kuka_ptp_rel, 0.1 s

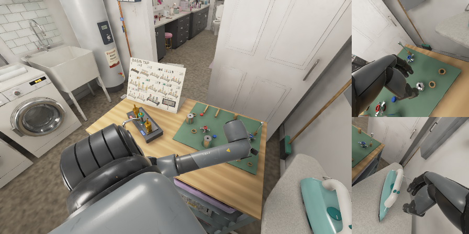R joints 12 46 -12 130 37 -87 30, 527 -239 1108, 0 0 -100, 98 18 0, 34, tips 17 21 123, 26 72 125, 6 72 125, -15 72 121. L joints 8 18 -22 108 -2 -76 36, 567 196 962, 1 1 -100, -99 -13 -2, 42, tips 17 -18 124, 26 -76 125, 6 -76 124, -13 -40 67. Torso joints 789. Base. Head 54 45. Camera 99 64 1546, 42 57 -71, 81 -59 0

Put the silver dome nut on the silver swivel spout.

R: PTP_REL {A1 -0.08, A2 0.02, A3 0.14, A4 -0.13, A5 0.12, A6 0.12, A7 -0.14}
R: GRIP(34.5)
L: PTP_REL {A1 0.10, A2 -0.12, A3 -0.17, A4 -0.15, A5 -0.18, A6 -0.03, A7 0.12}
L: GRIP(41.6)
